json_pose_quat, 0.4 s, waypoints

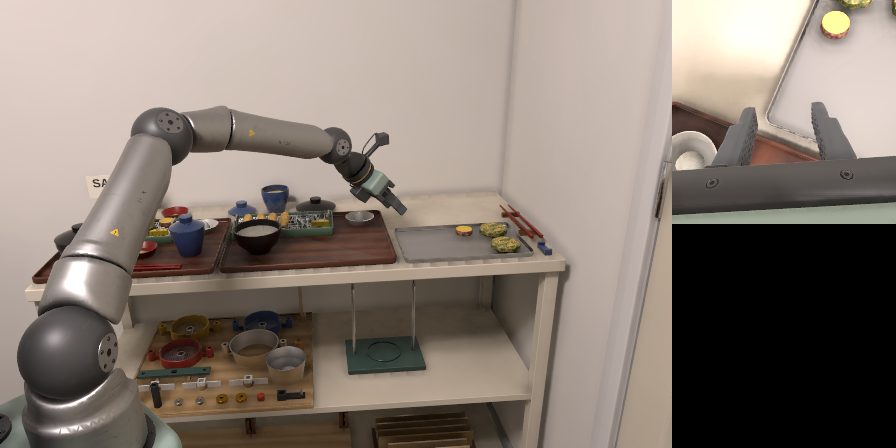R 801 67 902, 65 -21 -73, -30 -95 0, 47. Base. Camera -138 -672 1333, 66 65 -37, 69 -72 -4
{"arm": {"position": [0.801, 0.067, 0.902], "rotation": [0.058, 0.920, -0.142, 0.360], "gripper": 0.047}, "base": [0.000, 0.000, 0.000]}

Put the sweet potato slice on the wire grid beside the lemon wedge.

{"arm": {"position": [0.873, -0.052, 0.895], "rotation": [-0.003, 0.933, 0.012, 0.359]}}
